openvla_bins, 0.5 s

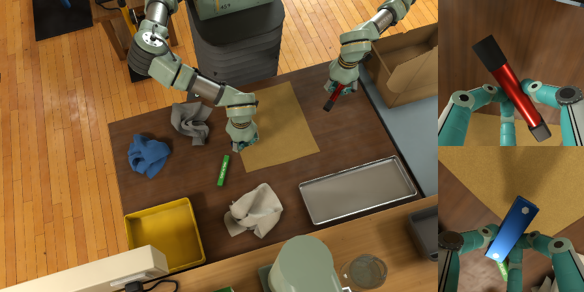R 75 -11 1197, 7 42 91, 52 76 -39, 16, tips 0 -24 146, 6 10 142, -5 10 143. L 402 -195 1246, 7 41 91, 84 47 -28, 12, tips 0 22 147, 6 -8 142, -5 -9 142. Base. Camera 1953, -7 -41 -91

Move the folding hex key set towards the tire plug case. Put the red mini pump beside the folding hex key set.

157 128 145 132 146 168 2 128 128 128 128 128 128 128 128 128 132 125 129 132 152 177 0 128 128 128 128 128 128 128 128 128 128 128 128
